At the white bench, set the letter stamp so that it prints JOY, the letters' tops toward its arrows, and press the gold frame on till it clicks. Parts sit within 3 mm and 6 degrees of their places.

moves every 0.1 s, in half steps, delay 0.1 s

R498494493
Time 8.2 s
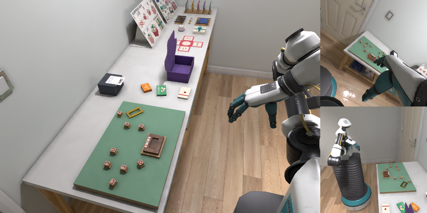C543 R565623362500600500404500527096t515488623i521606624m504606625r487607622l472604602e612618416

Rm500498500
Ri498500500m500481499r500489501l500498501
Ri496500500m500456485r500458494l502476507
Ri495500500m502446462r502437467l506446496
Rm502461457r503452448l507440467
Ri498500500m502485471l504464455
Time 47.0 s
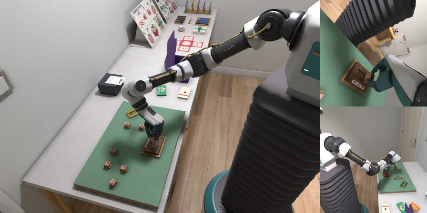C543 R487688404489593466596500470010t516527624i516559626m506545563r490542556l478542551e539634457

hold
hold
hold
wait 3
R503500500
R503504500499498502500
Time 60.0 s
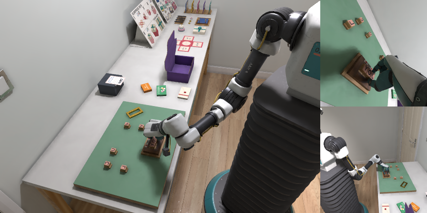C543 R487696407507592539403497524009t516530624i515563626m507545563r490543556l478542550e573660428

Rt500492500i500508500m500500502r500499501l500499501
R502494501t500481500i500519500r500497503l501497503
R498484506497502500500t500481500i500520500m500498507r500498506l500499504
R493472512494506501500m500498508l501499503
R484458531488514503500t499495500m499499507l501500505
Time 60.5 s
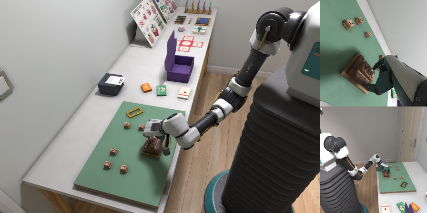C543 R487696408507592539403497525036t516512625i515582626m507544566r490540559l478540553e573660429

R474452551481520506500m499500504r500500502
R462450577473528509500r500500502l500500504
R454454591468534513500r500500502l500500502
R451462598465538516500m500500501r500500502
R452474599466540519500r500500502
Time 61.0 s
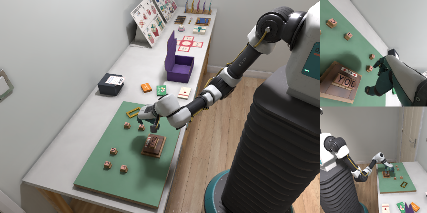C543 R480686421507598520410497543043t515507625i515587626m506543573r490540564l478539559e563654448

R452488599466540522500
R454502598467540523500
R453518595469540524500
R456530592472538527500
R460536583476534525500
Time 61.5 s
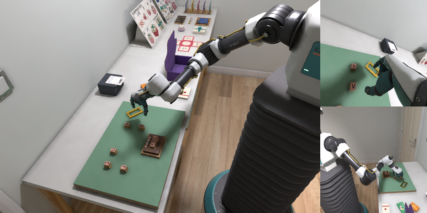C543 R467685444491599493428499570043t515507625i515587626m506543574r490540566l478539559e553630480

R468538566481528521500
R480530543488520516500
R490522523494512511500
R497510510
hold
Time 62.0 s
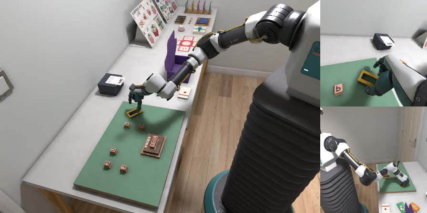C543 R459693458473595482445500583043t515507625i515587626m506543574r490540566l478539559e555627484

R501496498500500500500
hold
hold
R498518499t500504500i499497500
R498536499
R501544498i500497500
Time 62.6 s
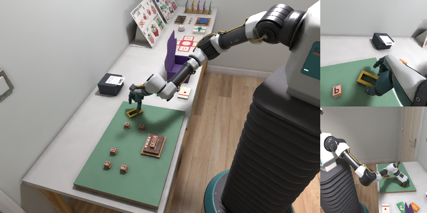C543 R459695459472595482445500584042t515508625i515587626m506543574r490540566l478539559e555628483

R502532497t500503500i500497500
R502518497t500503500i500496500
R501508498t500503500i500496500
R500502500t500503500i500496500
Rt500503500i500495500
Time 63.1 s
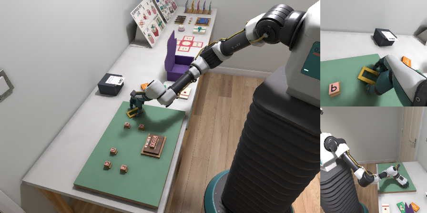C543 R459703459473595482445500584035t515512625i515581626m506543574r490540566l478539559e558635478

Ri500495500
Rt500504500i500494500
R501500498t500505500i500494500
Ri500493500
Ri500492499
Rt500505499i500492499
R502494497t500501499i500497499
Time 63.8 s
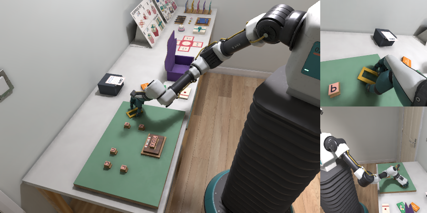C543 R459703459473595482445500584028t515515625i515573626m506543574r490540566l478539559e558635478

R501486498t500505499i501494499m500501500
R501476498t500509499i501490498m500500498r500500498l500500498
R501466498t501513499i502487498m500500497r500500497l501500497
R502460497m500500497r500500497
R501458498m500500497r500500497l501501497
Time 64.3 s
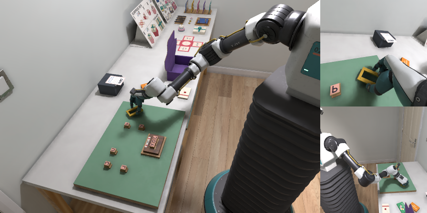C543 R459698459472594482445500584027t515515624i516571626m506543572r490540563l479539557e557633480

R501462498t501509499i500491498m500500497r500500497
R501466498t501506500i500494499m500500497r500500497l500500498
R500474497m500500497r500501498l500500498
R501480498m500501498
Rr500502499
